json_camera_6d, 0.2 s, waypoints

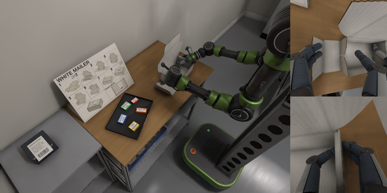R 252 -266 1349, -64 8 76, 58 -60 55, 5, tips 0 -7 142, 12 14 145, -12 15 146. L 130 -131 1140, -25 7 97, 64 -74 22, 84, tips 0 51 146, 12 -50 147, -12 -50 147. Base. Camera 929, 1 -61 -79
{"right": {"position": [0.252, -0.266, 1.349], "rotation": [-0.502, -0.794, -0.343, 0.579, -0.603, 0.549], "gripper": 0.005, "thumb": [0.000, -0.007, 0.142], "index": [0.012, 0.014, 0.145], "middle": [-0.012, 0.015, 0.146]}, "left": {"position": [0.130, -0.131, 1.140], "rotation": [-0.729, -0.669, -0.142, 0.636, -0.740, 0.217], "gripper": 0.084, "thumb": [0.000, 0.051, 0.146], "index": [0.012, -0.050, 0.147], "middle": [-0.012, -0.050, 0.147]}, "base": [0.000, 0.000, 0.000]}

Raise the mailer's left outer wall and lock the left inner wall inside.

{"right": {"position": [0.252, -0.258, 1.356], "rotation": [-0.480, -0.796, -0.370, 0.570, -0.603, 0.558], "gripper": 0.000, "thumb": [0.000, 0.001, 0.138], "index": [0.012, 0.004, 0.141], "middle": [-0.012, 0.004, 0.141]}, "left": {"position": [0.103, -0.120, 1.128], "rotation": [-0.806, -0.592, -0.013, 0.589, -0.803, 0.090], "gripper": 0.084, "thumb": [0.000, 0.051, 0.146], "index": [0.012, -0.050, 0.147], "middle": [-0.012, -0.050, 0.146]}, "base": [0.000, 0.000, 0.000]}
